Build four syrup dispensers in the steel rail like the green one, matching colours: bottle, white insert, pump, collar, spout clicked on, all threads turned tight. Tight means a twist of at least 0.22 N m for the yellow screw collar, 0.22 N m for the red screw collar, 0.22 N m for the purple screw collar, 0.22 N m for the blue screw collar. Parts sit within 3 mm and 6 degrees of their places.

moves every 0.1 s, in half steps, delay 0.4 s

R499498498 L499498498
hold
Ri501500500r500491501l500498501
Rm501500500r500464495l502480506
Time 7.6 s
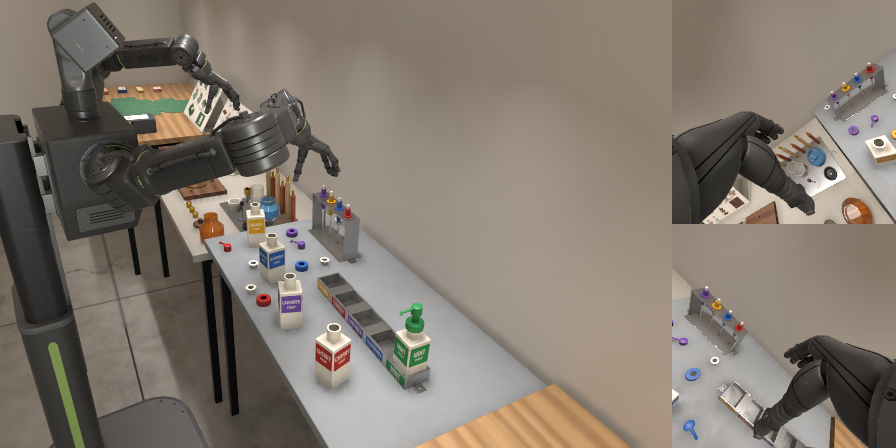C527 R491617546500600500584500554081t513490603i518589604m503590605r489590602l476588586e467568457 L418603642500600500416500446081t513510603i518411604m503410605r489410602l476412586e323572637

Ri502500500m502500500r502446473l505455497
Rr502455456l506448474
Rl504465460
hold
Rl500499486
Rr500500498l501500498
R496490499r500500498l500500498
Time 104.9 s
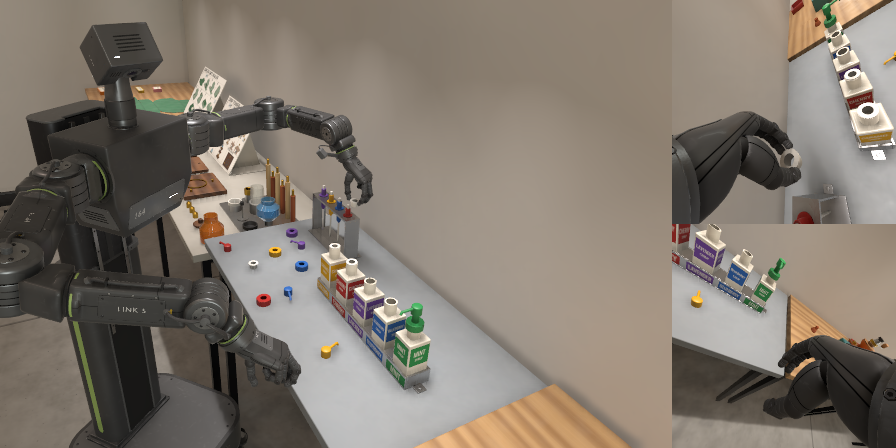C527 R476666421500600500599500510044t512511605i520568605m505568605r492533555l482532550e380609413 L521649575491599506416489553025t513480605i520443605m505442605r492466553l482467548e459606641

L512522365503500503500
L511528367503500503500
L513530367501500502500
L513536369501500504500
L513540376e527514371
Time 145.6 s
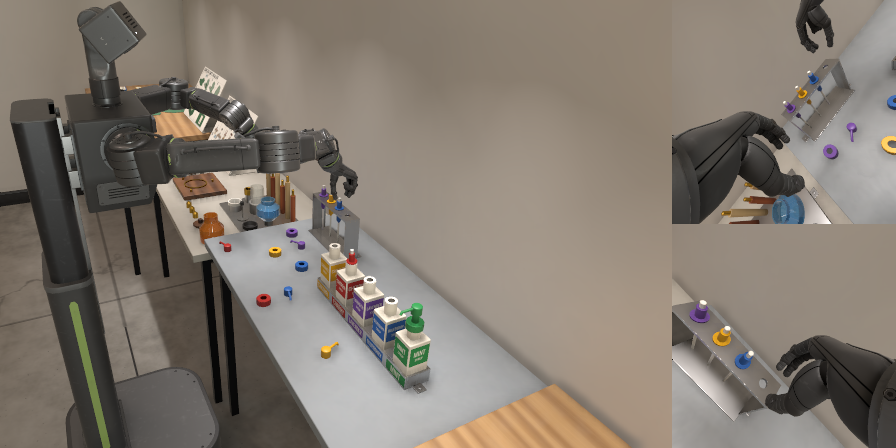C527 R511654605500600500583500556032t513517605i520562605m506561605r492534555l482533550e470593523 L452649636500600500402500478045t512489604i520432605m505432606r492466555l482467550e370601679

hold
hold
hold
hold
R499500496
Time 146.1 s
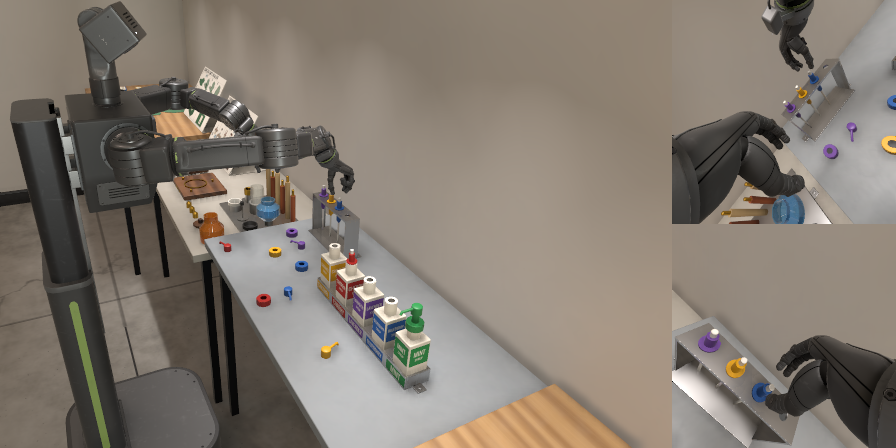C527 R510656614499600500584501554032t513517605i520562605m506561605r492534555l482533550e469595530 L452649635500600500402500478045t512489604i520432605m505432606r492466555l482467550e370601679

R499500494
hold
hold
hold
hold
R500514500
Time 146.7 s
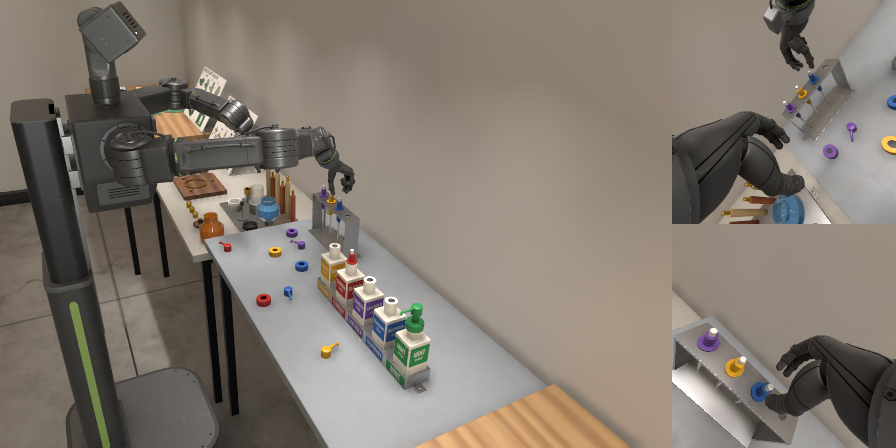C527 R510657614500600500584500554032t513517605i520562605m506561605r492534555l482533550e469595530 L452649636500600500402500478045t512489604i520432605m505432606r492466555l482467550e370601679

R500530502500500498500
R500544502e496522516
R500546500t500503500i499497500m500497500
R499538498t500505500i499495500m500495500
R497528497t500505500m500495500
R499514498500502500500t500505500i500495500m500495500
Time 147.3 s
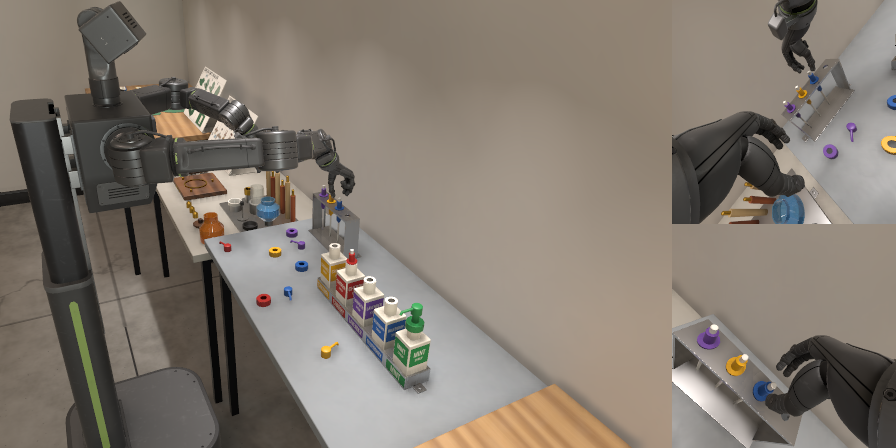C527 R510661614500600500584500554032t513517605i520562605m506561605r492534555l482533550e469598531 L452649635500600500402500478045t512489604i520432605m505432606r492466555l482467550e370601679

Rt500505500i500495500m500495500
Rm500494500
Rt499504500i500495500m500494500
Rt499505500i500495500m500494500
Rt500503500i500495500m500499500
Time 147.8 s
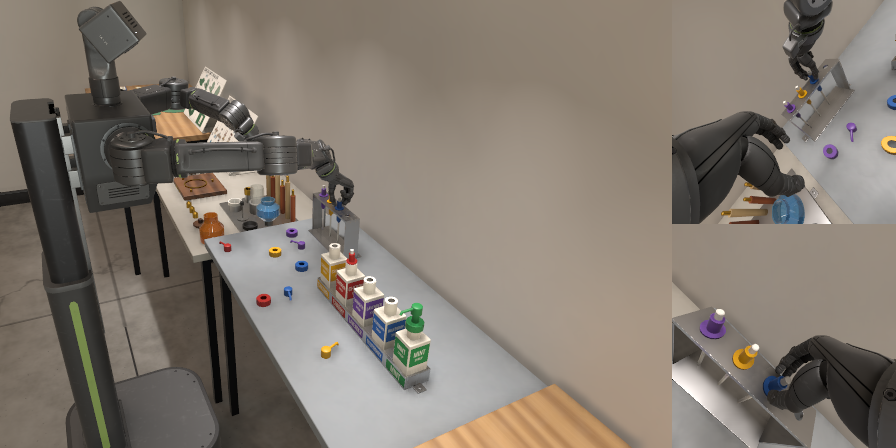C527 R510667614500600500585500553019t513523605i520555605m506555605r492534555l482533550e468600532 L452649635500600500402500478045t512489604i520432605m505432606r492466555l482467550e370601679

Rt500500499i500495500
Rt500500499i500495500
Rt500506498i500499499m499496498
R497494497t501512498i499498499m499494498r500500498l500500498
R497468497t501510498i500500499m499495498
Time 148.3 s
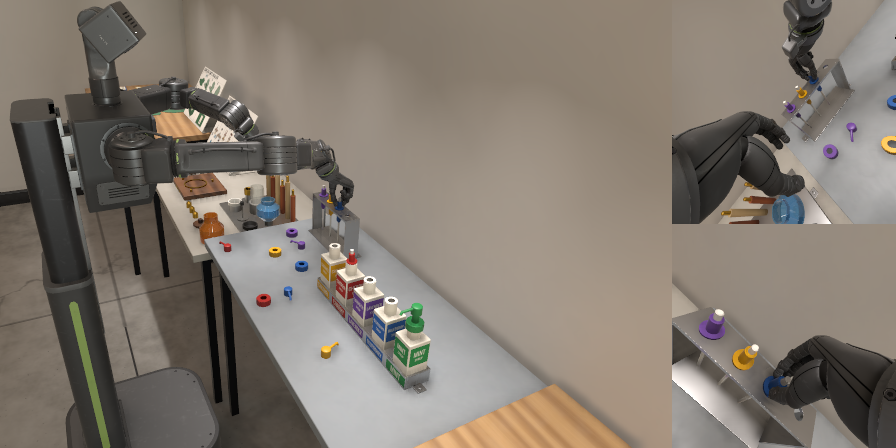C527 R510667614500600500585500553012t513526605i520549606m506551606r492534555l482533550e468600532 L452649635500600500402500478045t512489604i520432605m505432606r492466555l482467550e370601679

R499436498t501509498i499498499r500500497l501500498
R499400498t501509498i499496499m500494498l501500498e500450490
R499376498t500509497i499495498r500500498e498438489
R499364498t500510497r500500498l500500498e494430490
R499364496t500511497m500493497r500500498l500500498
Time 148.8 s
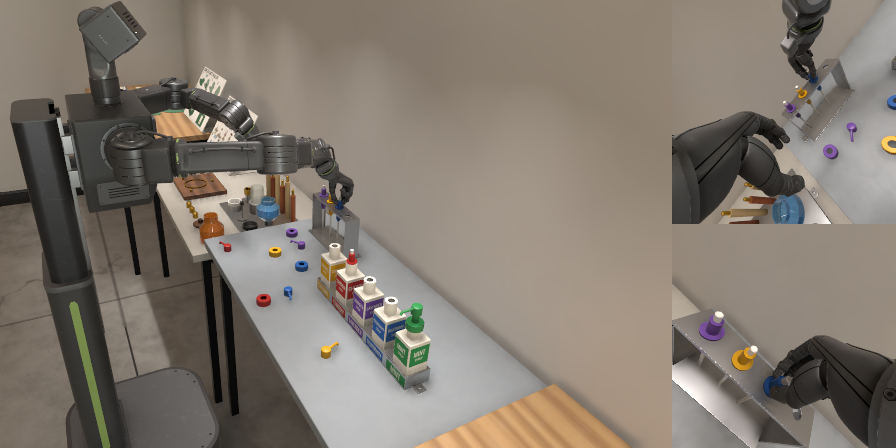C527 R510662614500600500585500553010t513527605i520549605m505550606r492534553l482533548e469598531 L452649636500600500402500478045t512489604i520432605m505432606r492466555l482467550e370601679

R499384487t501512497r500500498
R503406470r500500498l500501498
R511432437r500500498
R521450402
R525466376t501512496i499495498m499492496r500501498l500501499e505488392
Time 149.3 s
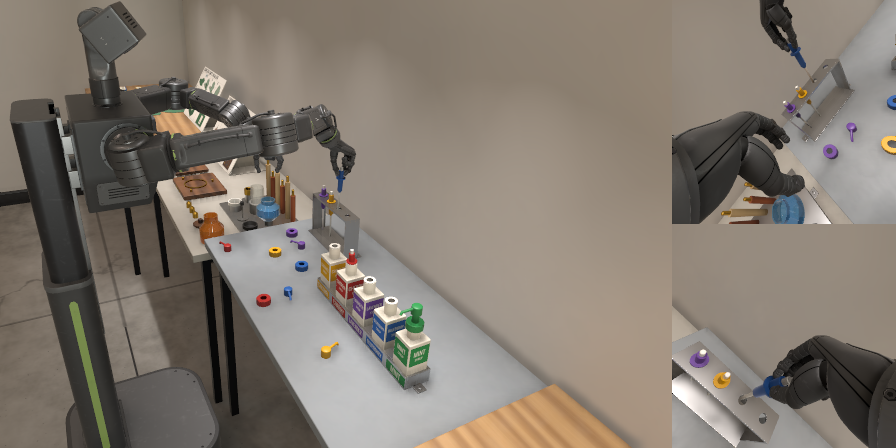C527 R510636614500600500585500553009t513527605i520548605m506550606r492534550l482533546e468585529 L452649636500600500402500478045t512489604i520432605m505432606r492466555l482467550e370602679

R528476365t501513496l500501499e499492385
R529484361e493500383
R529488363r499501499e488506388
R529492363e482512393
R529494363e477514398
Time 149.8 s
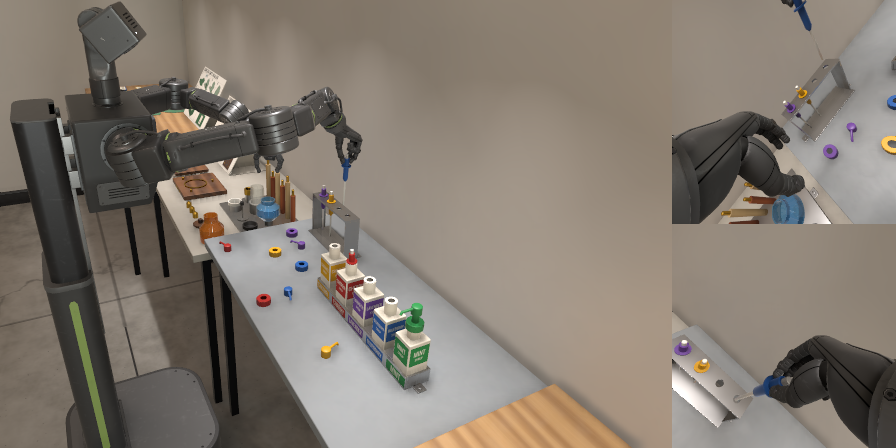C527 R515625595500600500585500553009t513528605i520548605m505550606r492534548l482535544e469580510 L452649635500600500402500478045t512489604i520432605m505432606r492466555l482467550e370602679

R529496363e473516405
R529498363
R529500363
R528500365
R528502365
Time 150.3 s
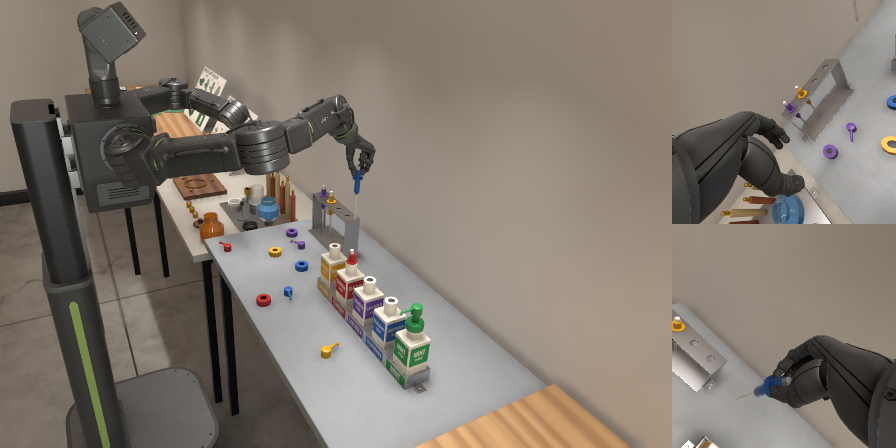C527 R521623565500600500585500553008t513528605i520548605m505550606r491535547l482535543e465582486 L453649635500600500402500478045t512489604i520432605m505432606r492466555l482467550e370601679

R528502365
R528504365
R528504365t500513496r500501500
R528506367e468514460
R528508367e471510466
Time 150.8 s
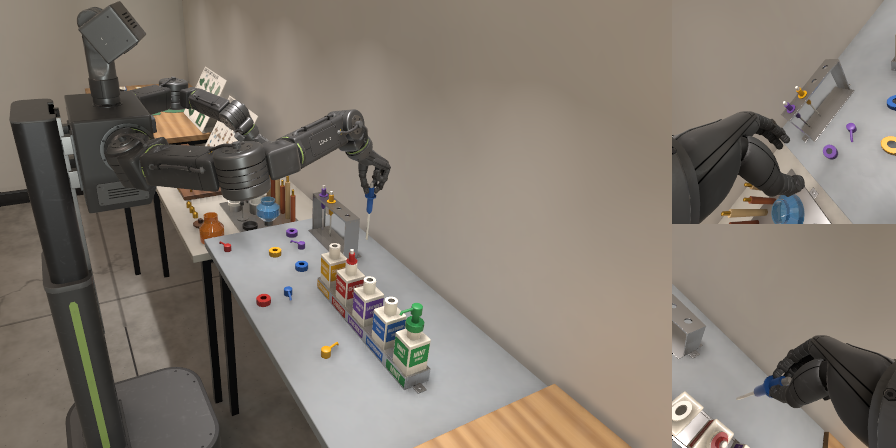C527 R528624536500600500585500553008t513528605i520548605m505550606r491535547l482535543e457588469 L453649635500600500402500478045t512489604i520432605m505432606r492466555l482467550e370601679

R526512366
R525514370
R523520388
R517522412
R510516449
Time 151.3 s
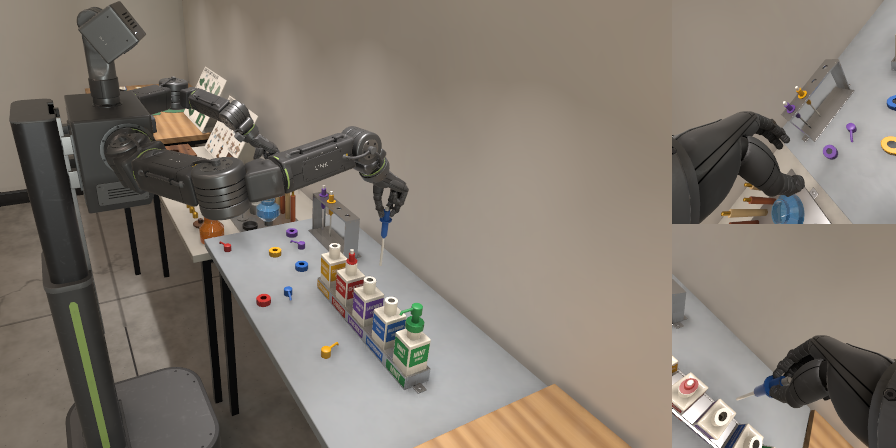C527 R534626507500600500585500553008t513528605i520548605m505550606r491536547l482535543e450591460 L453649635500600500402500478045t512489604i520432605m505432606r492466555l482467550e370602679

R501506478
hold
hold
R498498501500502500500
R498498500
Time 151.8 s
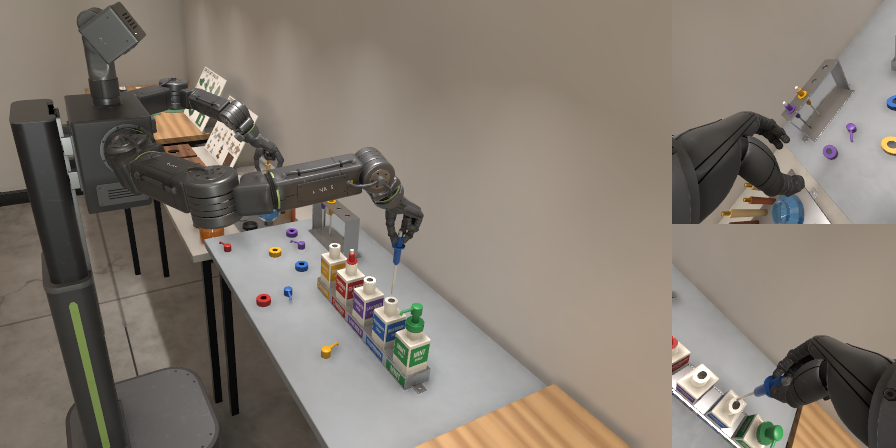C527 R538630490500600500585500553008t513528605i520548605m505550606r491536547l482535543e448594458 L453649635500600500402500478045t512489604i520432605m505432606r492466555l482467550e370602679

hold
hold
R493496503495500497500
R491500502491500496500
R491514502t499513496
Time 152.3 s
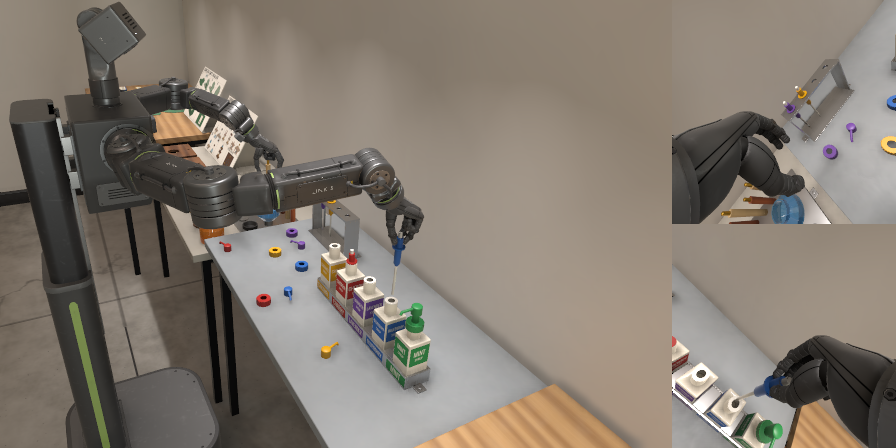C527 R538630489500600500585500553008t513528605i520548605m505550606r491536547l482535543e448594457 L453649635500600500402500478045t512489604i520432605m505432606r492466555l482467550e370602679

R493532503
R495556503
R498574501
R498588501
R496592499
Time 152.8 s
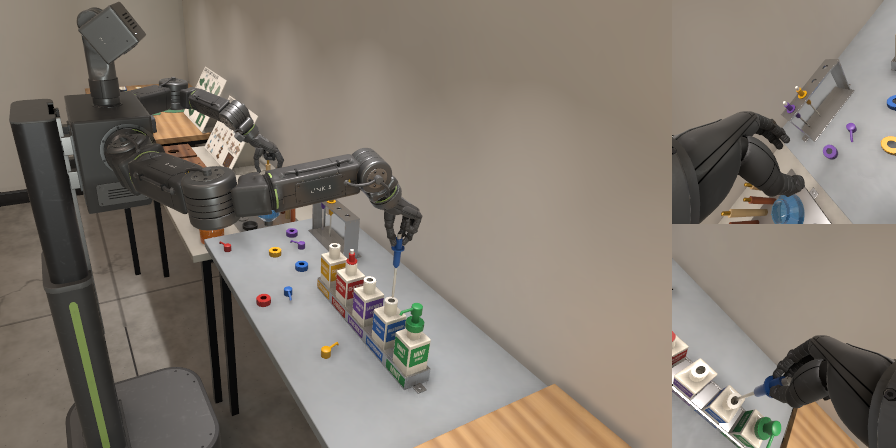C527 R538632489502600496585501553008t512528605i520548605m505550606r491536547l482535543e447594457 L452649635500600500402500478045t512489604i520432605m505432606r492466555l482467550e370602679

R496578501
R496560501
R498544501
R498538501e509502506
R498542501e510504509
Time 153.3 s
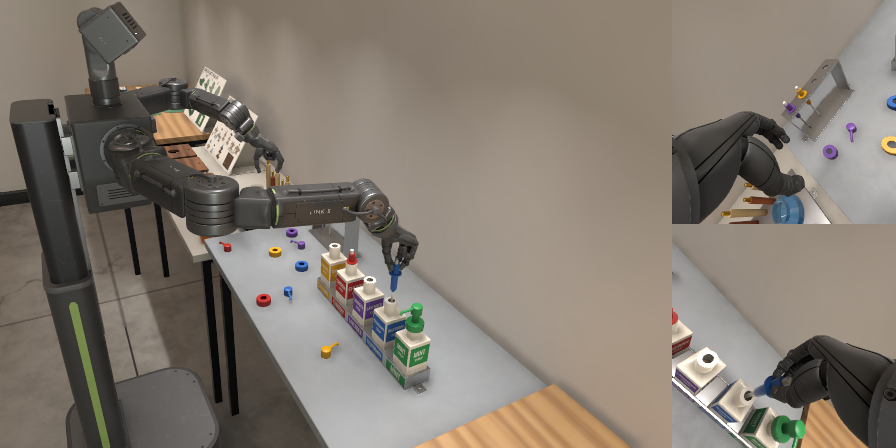C527 R538650489501600496585501553008t512528605i520547605m505550606r491536547l482535543e447598456 L453649635500600500402500478045t512489604i520432605m505432606r492466555l482467550e370602679

R496546501e510506509
R496542499e510508509
R498530500t501510497i499497499m500493497
R498516500t500503499i500499500m500498499
R498506501t500499500i500501500m500501500
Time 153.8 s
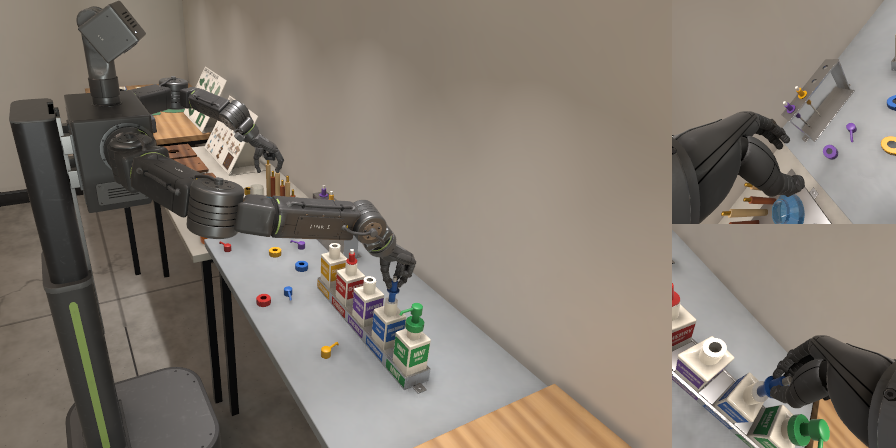C527 R538660490501600496585501553008t512528605i520547605m505550606r491536547l482535543e448600458 L452649635500600500402500478045t512489604i520432605m505432606r492466555l482467550e370601679

Rt500499500i500501500
Rt500499500i500502500m500502500
Rt500498500i500503500m500503500
Rt500495500i500506500m500506500r500499501l500499501
Rt500491499i500510500m500509499r500499504l500499503
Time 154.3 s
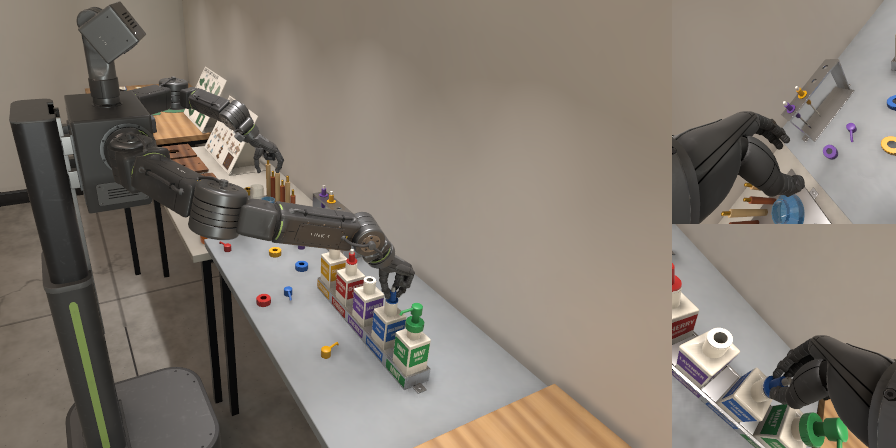C527 R538664489502600496585501553011t512526605i520549605m505551606r491536547l482535543e449600458 L452649635500600500402500478045t512489604i520432605m505432606r492466555l482467550e370601679

Rt500493499r500499503
Rt501496500m500504500r500499506
Ri500503500l501498503
hold
R495496503t500501500r500500502l501499503
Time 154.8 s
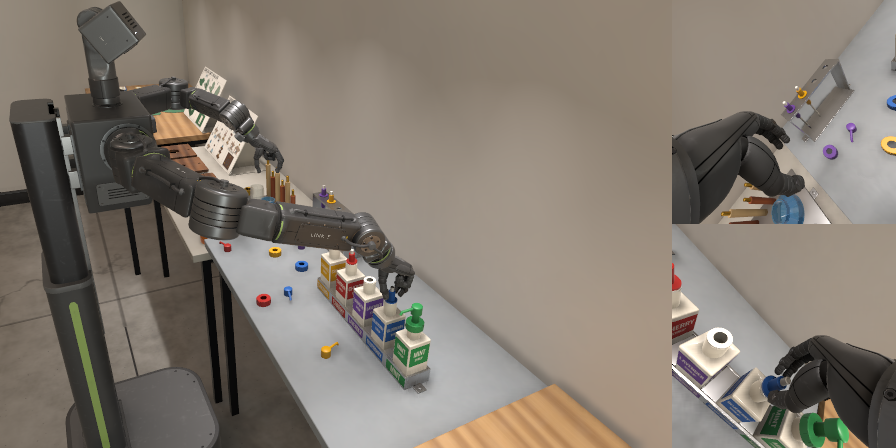C527 R538665489502600496585501553028t512518604i520558605m505559605r491535550l482534546e449600458 L453649635500600500402500478045t512489604i520432605m505432606r492466555l482467550e370601678

hold
R495496503r500500501
hold
Rl500500501
hold
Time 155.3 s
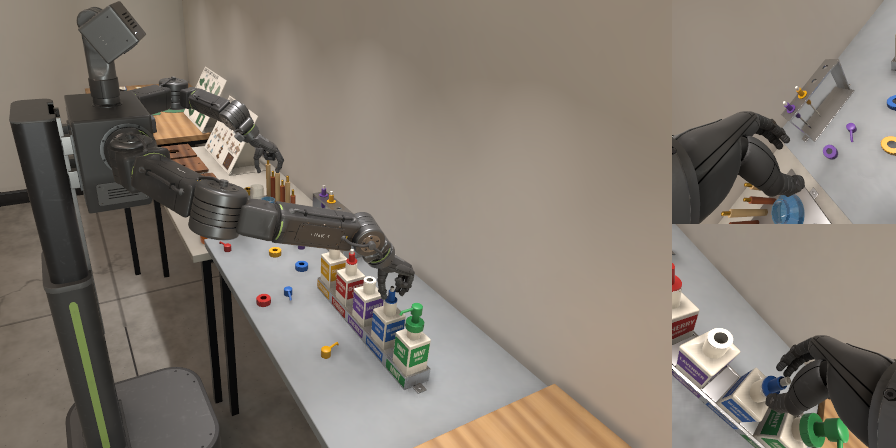C527 R538664490502600496585501553031t513518605i520561605m505561606r492534555l482532549e449600458 L453649635500600500402500478045t512489604i520432605m505432606r492466555l482467550e370601679

hold
R497474505t500499500i500501501m500501500 L496482501
R493452513 L493468504500502500500
R485438544500498500500i500501500 L477468519500506500500
R476444574 L458482539500510500500
R469454606 L437498559500516500500
R465464621500498500500 L423510574500520500500
R461474629 L416520579500522500500
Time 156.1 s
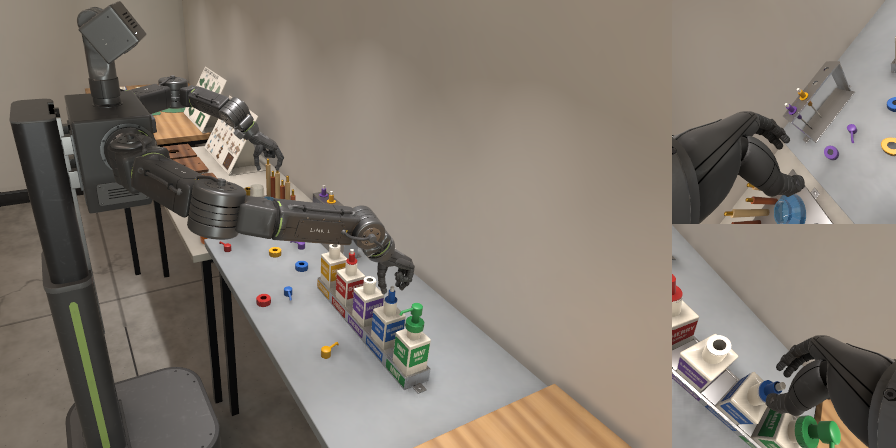C527 R537659492502600496585501553032t513517605i520562606m505561606r492534555l482533550e448599457 L452646636500600500402500479045t512489604i520432605m505432606r492466555l482467550e369600679

R461480629502496500500e529484534 L413528580500522500500
R461484629e535482541 L416534577500520500500
R463488629e538480548 L421538574500520500500
R463490629502498500500 L437540559500516500500
R463492629502498500500 L452538544500512502500
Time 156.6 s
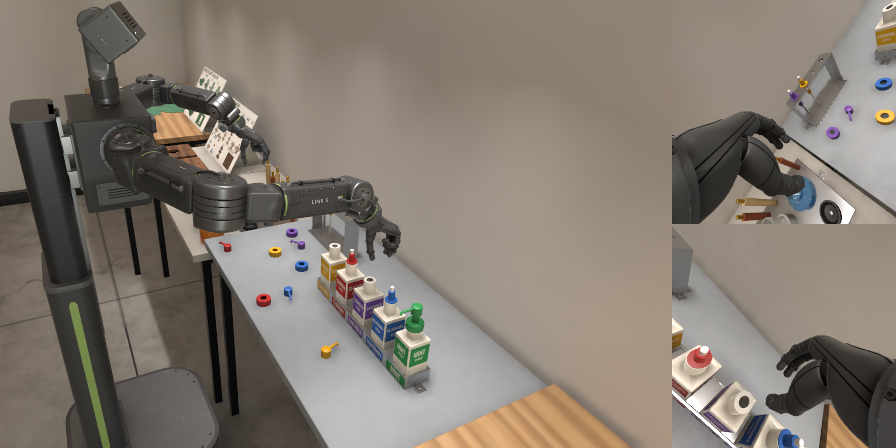C527 R530651517502600496584501554032t513517605i520562605m505562606r492534555l482533550e451597461 L437648651501600500400501493045t512489604i520432605m505432606r492466555l482467550e345601683

R463494629502496500500 L474528525
R464498627
R463498629502496500500e541490580 L496504501
R464498627e537486585
R463498629502498500500e537488597
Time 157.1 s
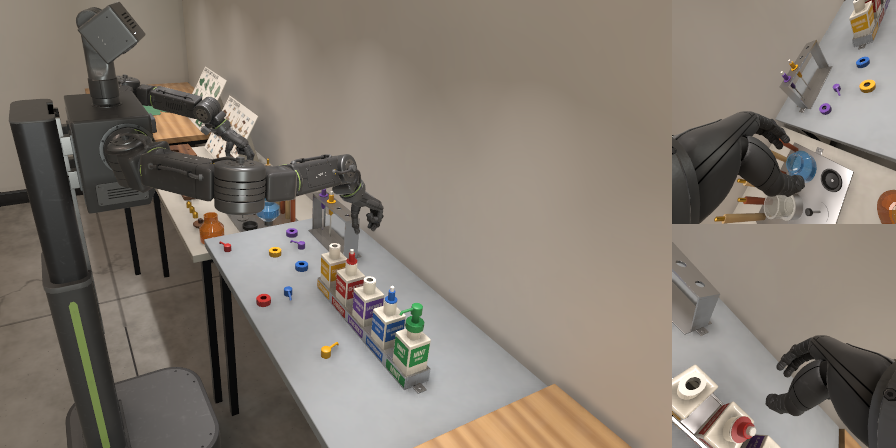C527 R523649545501600497583501555032t513517605i520562605m505562606r492534555l482533550e460593472 L424656663500600500400500504045t512489604i520432605m505432606r492466555l482467550e328602681

R464500627502498500500e532494600
R463500629e526496605
R464502627502496500500e520498606
R462504627e515504610
R462506627e508508613
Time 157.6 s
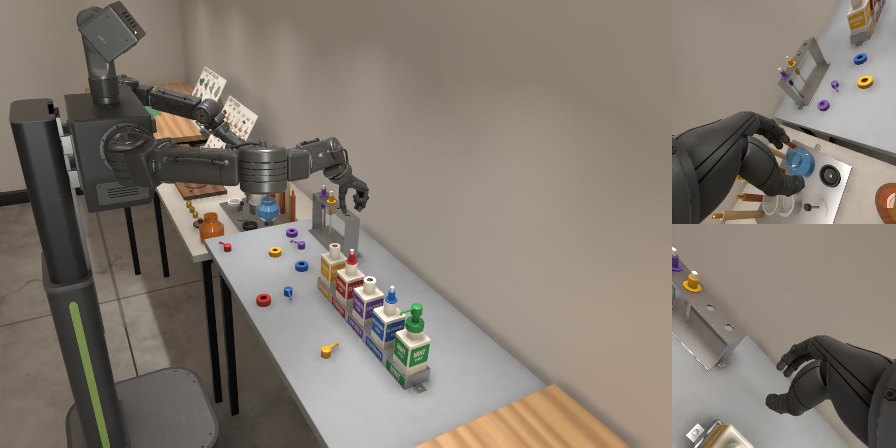C527 R515649572501600497582501557032t513517605i520562605m505562606r492534555l482533550e468591491 L424657663500600500400500504045t512489604i520432605m505432606r492466555l482467550e328602681

R462506627502498499500e501510615
R464506627504498499500e494510620 L499498498
R464508627e485514622
R464510625502498500500e477520624
R464514625502496500500e466522624
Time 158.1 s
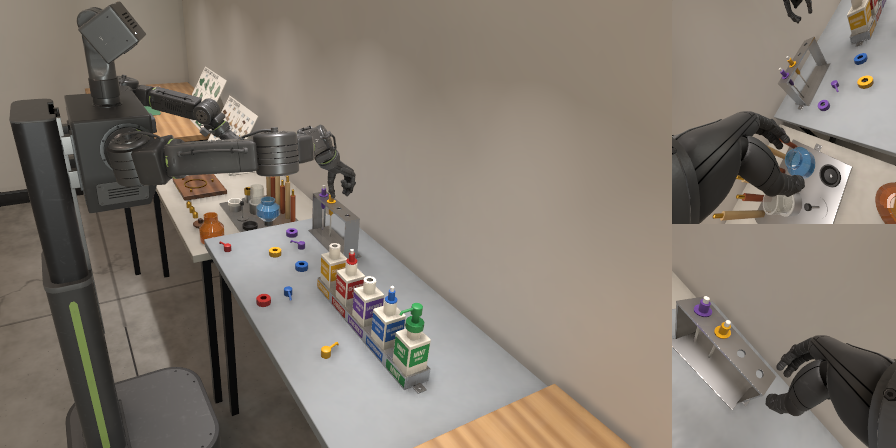C527 R508650600500600498581501559032t513517605i520562605m505562606r492534555l482533550e471592515 L424657663500600500400500504045t512489604i520432605m505432606r492466555l482467550e328602680

R465516621
R469522604
R477522579502498499500
R487518544
hold
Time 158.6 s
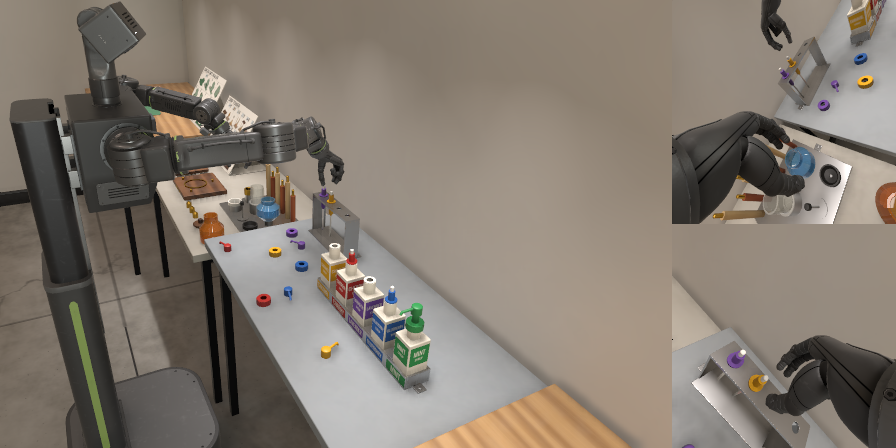C527 R500653628499600499580501560032t513517605i520562605m505562606r492534555l482533550e465595541 L424657663500600500400500504045t512489604i520432605m505432606r492466555l482467550e328602680

hold
hold
hold
R499498498
hold
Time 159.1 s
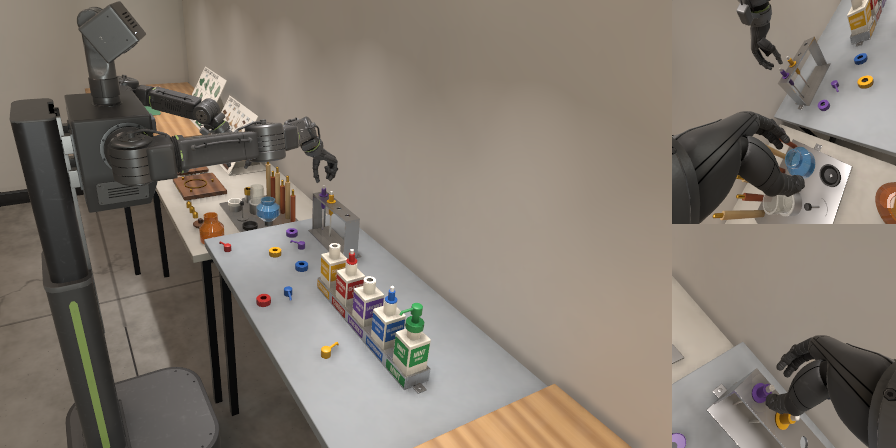C527 R497657639500600499579501561032t513517605i520562605m505562606r492534555l482533550e460599552 L424657663500600500400500504045t512489604i520432605m505432606r492466555l482467550e328602681

R499498496
R499498494 L501498494
hold
hold
hold
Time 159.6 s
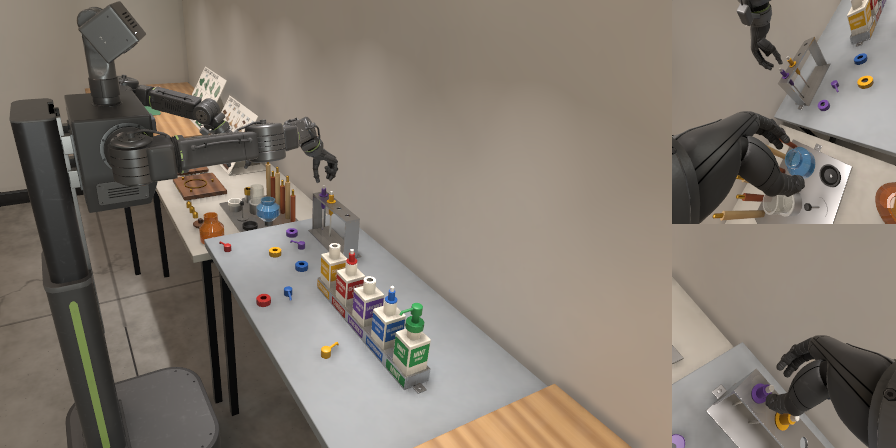C527 R497657639500600500579500561032t513517605i520562605m505562606r492534555l482533550e460599552 L424657663500600500400500504045t512489604i520432605m505432606r492466555l482467550e328602680

hold
R499516496
R501532496
R501546496 L499498498
R501546496t500504500i500498500m500496500
R499538498t500506500i500495500m500494500
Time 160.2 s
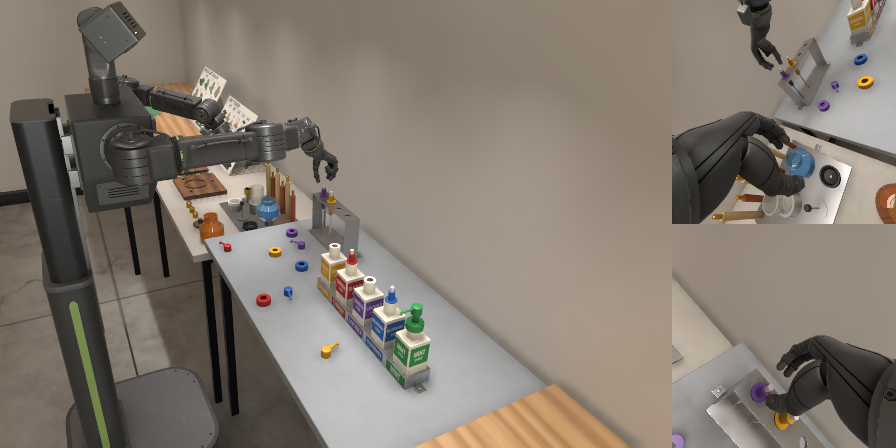C527 R497657639500600500579500561032t513517605i520562605m505562606r492534555l482533550e460599552 L424657663500600500400500504045t512489604i520432605m505432606r492466555l482467550e328602681

R497528497
R499514496500502498500t500505500i500495500m500494500
Rt500505500i500495500m500494500
R499500496i500495500m500494500
Rt500505500i500495500m500494500
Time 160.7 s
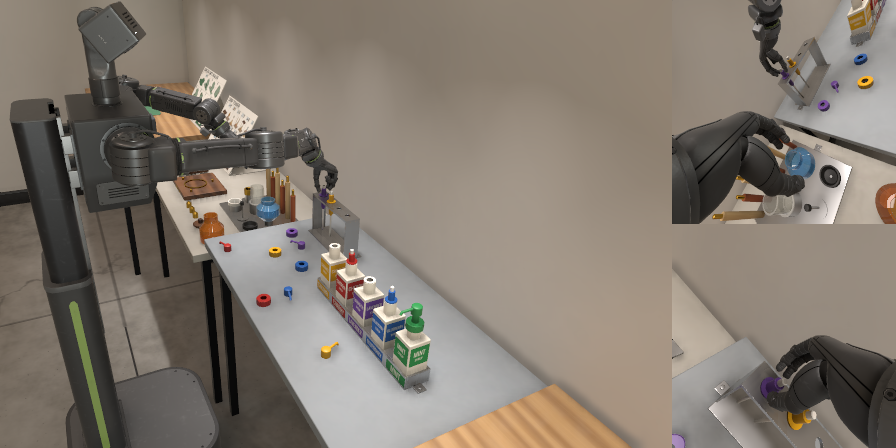C527 R498666639500600500579500561023t513522605i520558605m505557606r492534555l482533550e459605553 L424657663500600500400500504045t512489604i520432605m505432606r492466555l482467550e328602681

Rt500505500i500495500m500494500
Rt500500499i500495500m500499499
Rt500500499i500495500
Ri500495500
Rt500508499i499499500m500495499
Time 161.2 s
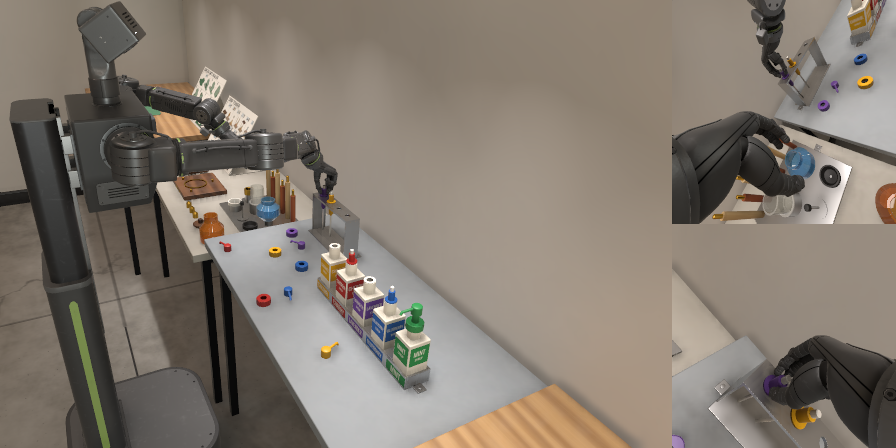C527 R498667639501600500580500560012t513526605i520551605m505550606r492534555l482533550e459605553 L424657663500600500400500504045t512489604i520432605m505432606r492466555l482467550e328602681

R499494498t501511498i499499499m500494499r500500498l500500498
R499468498t501510498i499500499m500495499
R499436498i499497499m500495498r500500497l501500498e504464493
R499400496t501509497i499496498m500494497l501500498e506446491
R497378495t500510497i499495498r500500498e505432489
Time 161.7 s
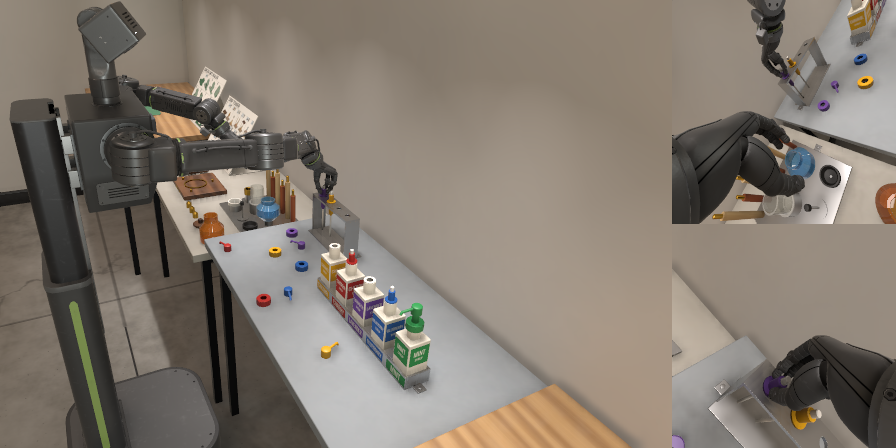C527 R498667639501600500580500560010t513526605i520549606m505549606r492534555l482533550e459605553 L424657663500600500400500504045t512489604i520432605m505432606r492466555l482467550e328602681

R497366497r500500498l500500498e499432494
R497364495t500511497m499494497r500500498l500500498e497436497
R500370492m499493497r500500498e494442499
R503382480r500500498l500501498e497442487
R510402451r500500498
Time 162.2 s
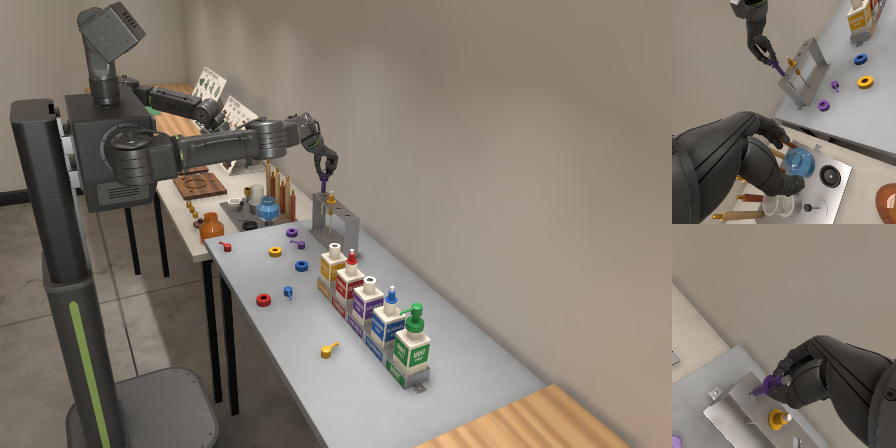C527 R498647639501600500580499560009t513527605i520549605m506549606r492534552l483533547e461594551 L424656663500600500400500504045t512489604i520432605m505432606r492466555l482467550e328602681

R518420416t500512496i499495498r500501498
R525442387t500514496m500493497l500501499
R529458371l500501499
R528472365t500513496m500492496r500501499
R528480365500500502500l500501499e519492375
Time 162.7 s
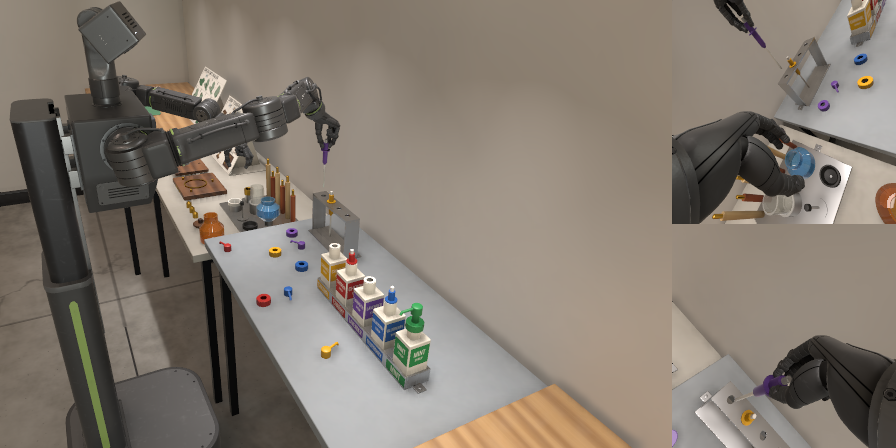C527 R499623633501600500580499560009t513527605i520549605m505548606r492534549l482534544e462582544 L424657663500600499400500504045t512489604i520432605m505432606r492466555l482467550e328602681

R528488365e512496380
R530492363e504502380
R531496361r499501499e498510380
R531500361e490512385
R530502363
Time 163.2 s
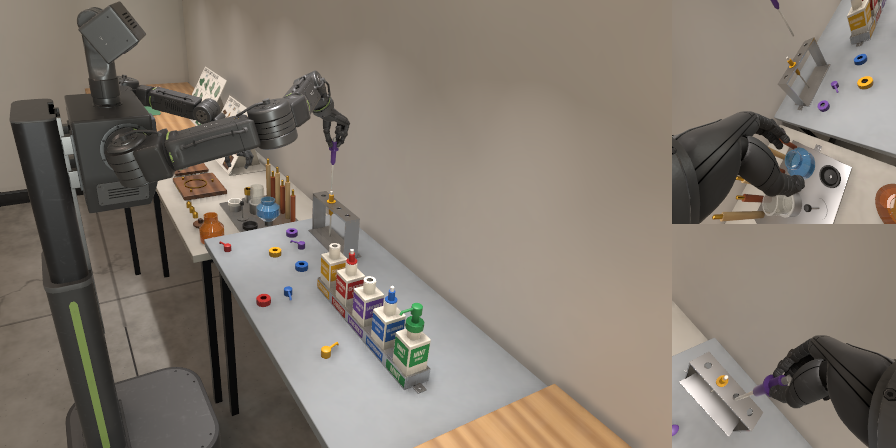C527 R505617605501600500580499560009t513528605i520549605m505548606r492535548l482535543e468578517 L424657663500600500400500504045t512489604i520432605m505432606r492466555l482467550e328602681

R530502363
R530504363
R530506365
R528510365
R528512367e462524417
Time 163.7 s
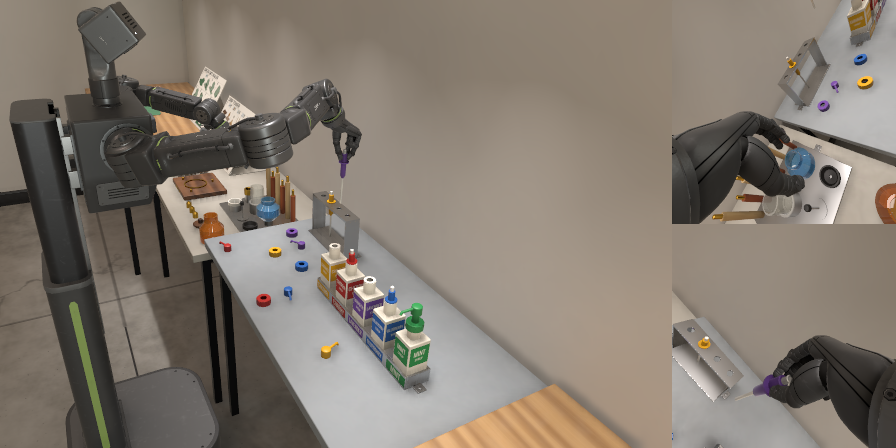C527 R512616576500600500580499560009t513528605i520549605m505548606r491536547l482535543e466581492 L424656663500600500400500504045t512489604i520432605m505432606r492466555l482467550e328602681

R530514367e459522422
R530514367e459524431
R530518367e458524436
R527522369
R529528371
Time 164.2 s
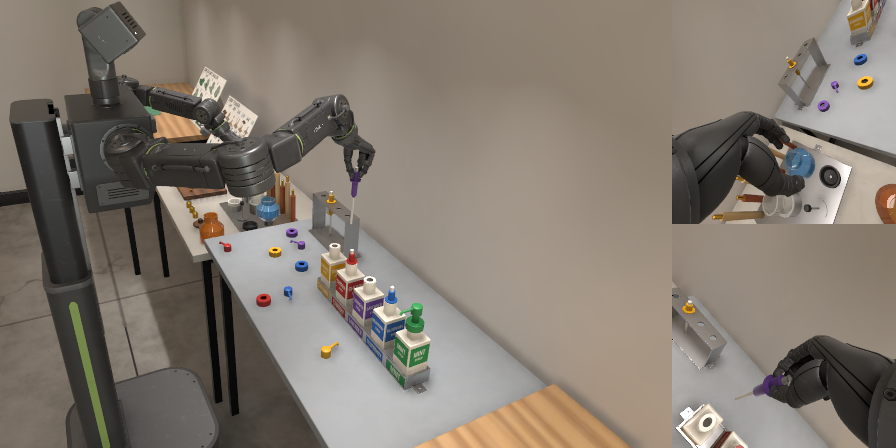C527 R519619548500600500580500560009t513528605i520549605m505548606r491536547l482535543e458587472 L424656663500600500400500504045t512489604i520432605m505432606r492466555l482467550e328602681

R528534375
R523540396
R514542423
R506530456
hold
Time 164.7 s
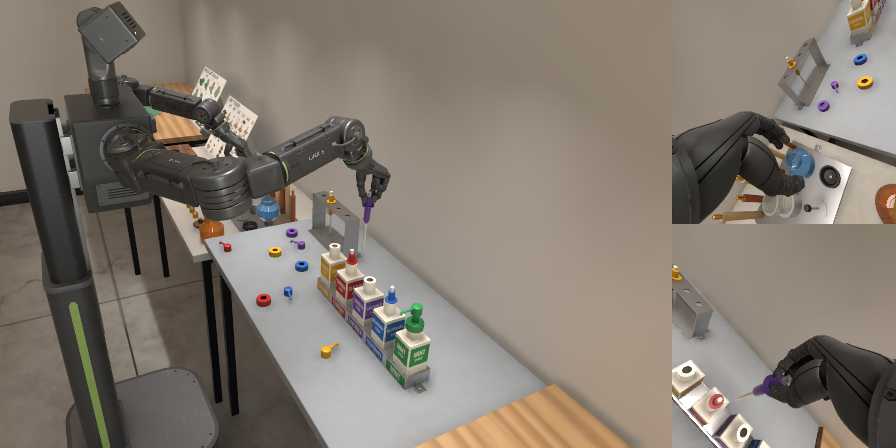C527 R525624520500600500580500560009t513528605i520549605m505548606r491536547l482535543e450592459 L424656663500600500400500504045t512489604i520432605m505432606r492466555l482467550e328602681

R499502496
R498498501500502500500
hold
hold
R498498500
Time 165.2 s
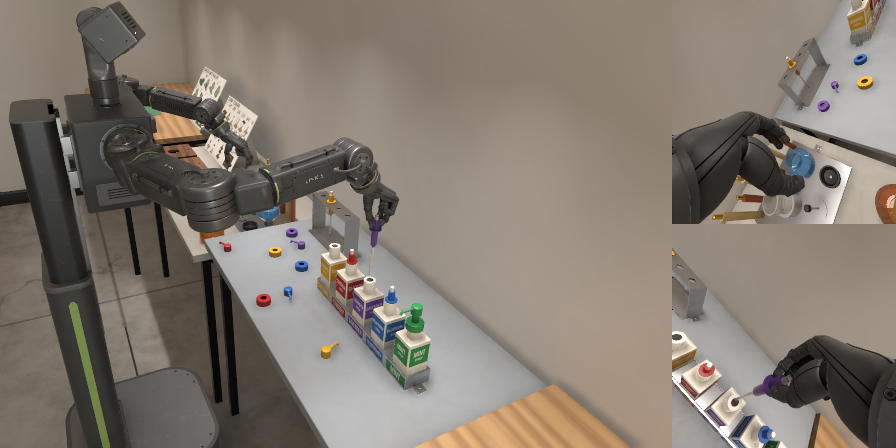C527 R528630509500600500580500560009t513528605i520549605m505548606r491536547l482535543e447595456 L424656663500600500400500504045t512489604i520432605m505432606r492466555l482467550e328602681

Rt499512496m500491495
hold
R498498501
hold
Ri500496499
hold
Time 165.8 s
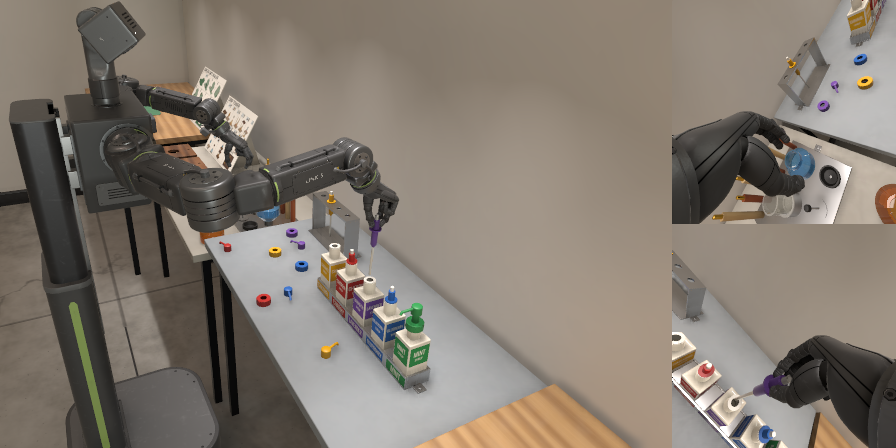C527 R528630510500600500580500560009t513527605i520549605m505548605r491536547l482535543e447595456 L424656662500600500400500504045t512489604i520432605m505432606r492466555l482467550e328602681

hold
R496498501497500497500
R493498503493500494500
R493498503491500494500
R493500503491500496500
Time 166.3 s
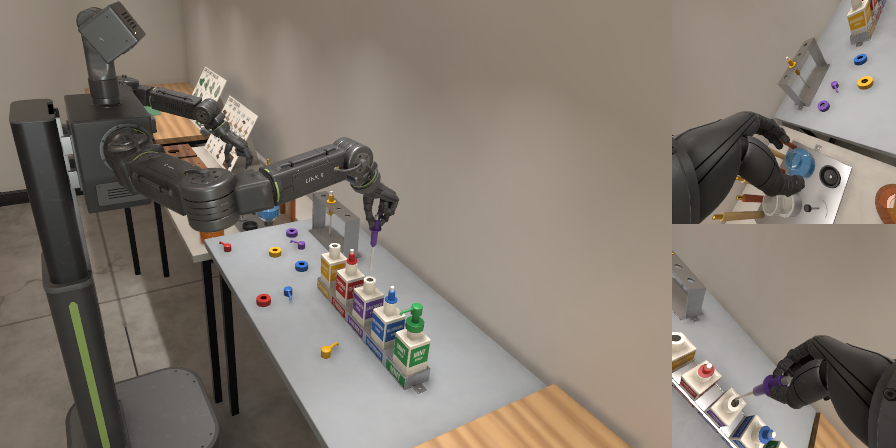C527 R528630510500600500580500560009t512527605i520548605m506549605r491536547l482535543e447595456 L424656663500600500400500504045t512489604i520432605m505432606r492466555l482467550e328602681

R496514501
R496532501
R498558500
R498576500
R499590498
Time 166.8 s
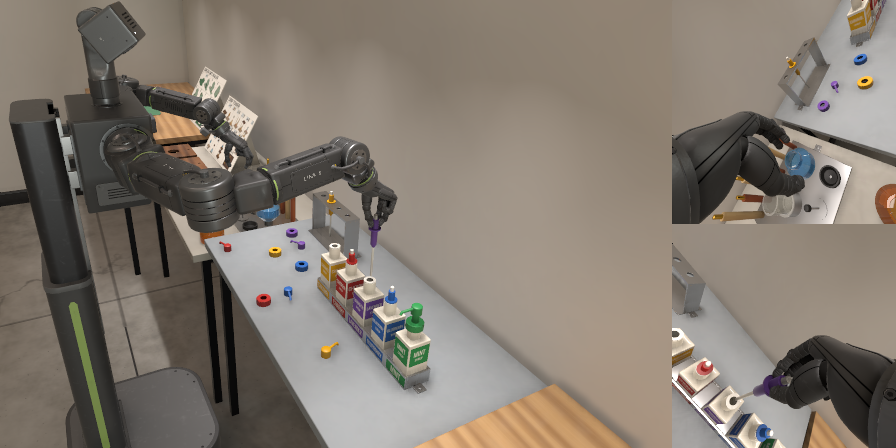C527 R527630510503600495580501560009t512527605i521548605m506549605r491536547l482535543e447595456 L424656663500600500400500504045t512489604i520432605m505432606r492466555l482467550e328602681

R496594499t501513496i499497499m499490495
R496580499
R496562499500500498500
R498544500
R498538500
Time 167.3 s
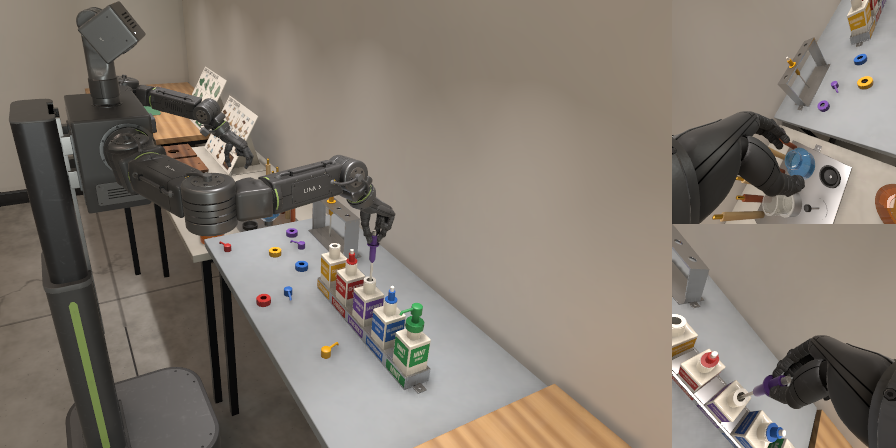C527 R527644510503600494580501560009t512527605i521548605m506549605r491536547l482535543e446598456 L424656663500600500400500504045t512489604i520432605m505432606r492466555l482467550e328602681

R498542500e509502506
R498548500e509502506
R498542500
R498532500t500510497i499498499m499493496
R498516500t500503499i500499500m500497499
